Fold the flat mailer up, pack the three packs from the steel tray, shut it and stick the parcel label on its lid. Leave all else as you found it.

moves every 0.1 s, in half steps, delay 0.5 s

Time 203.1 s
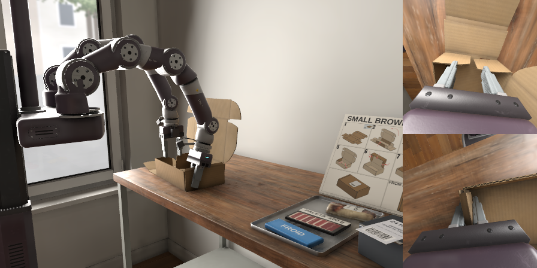C509 R490598554473595483448501586016e475486543 L468583615501600501587499549057e432467604

hold
hold
hold
hold
R495516496
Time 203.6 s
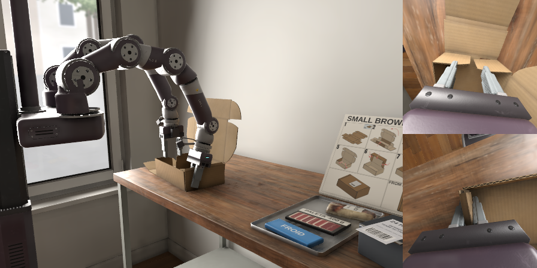C509 R490598554473595483448501586018e475485543 L468583615501600501587499549057e432467604

R492528493
R492532493
R490530492499500504476
hold
hold
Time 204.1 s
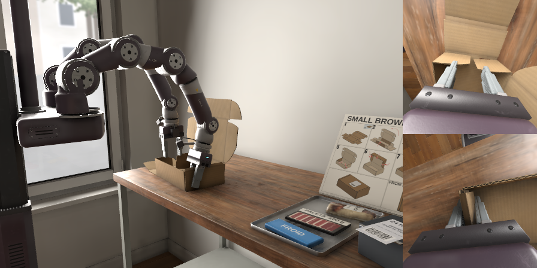C509 R490598554474595483448501586024e475485543 L468583615501600501587499549057e432466604

hold
hold
hold
R486526491494502511508
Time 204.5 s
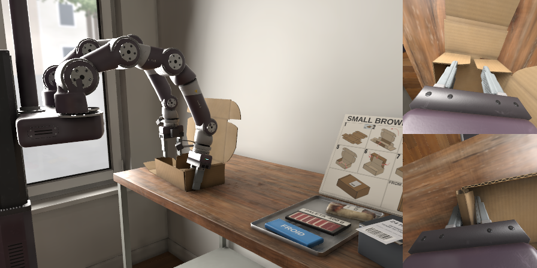C509 R490600555477596486448500585017e475486543 L468583615501600501587499549057e432467604

hold
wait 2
R486526491494502511508
hold
hold
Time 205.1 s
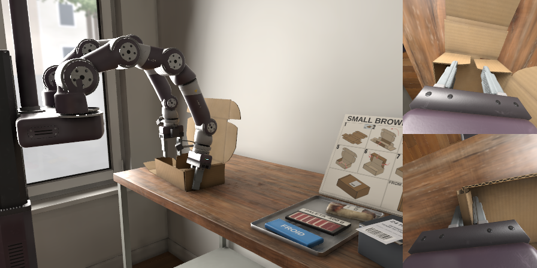C509 R491600555477596486448500585017e475486543 L468583615501600500587499549056e432467604

R486526491494502511510
R484524490494502511504
R484522490494500511497
R486518491
